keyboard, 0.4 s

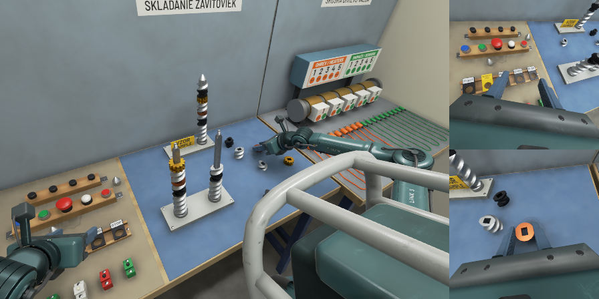R 184 613 757, -55 65 52, 69 0 72, 35. L -294 507 284, -9 66 75, 99 -1 12, 62. Base. Camera 651, 5 64 76, 100 -7 0

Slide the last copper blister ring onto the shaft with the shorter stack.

R> a26 r61 s44 q14 x10
